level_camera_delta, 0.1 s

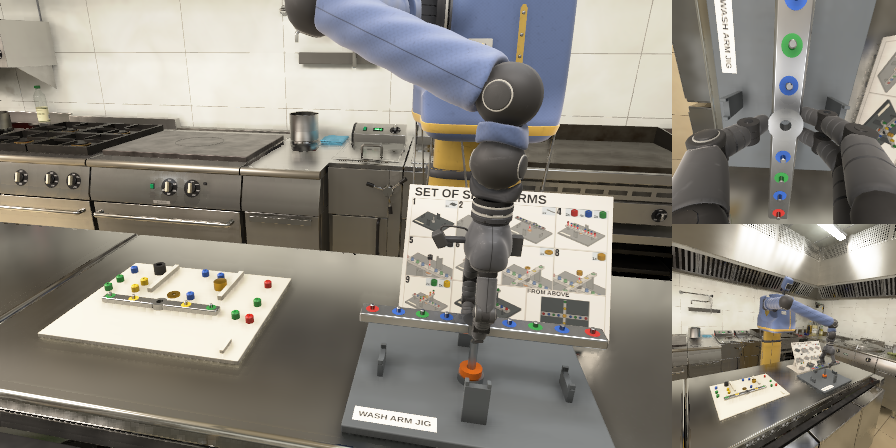R 234 426 670, 0 100 1, 21 -1 98, 35, tips 0 -29 176, 15 29 178, -15 28 178. Base. Camera 565, 0 36 93, 100 0 0

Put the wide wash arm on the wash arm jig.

R500522500500500500485t500528488i500476492m500478493 B500500500
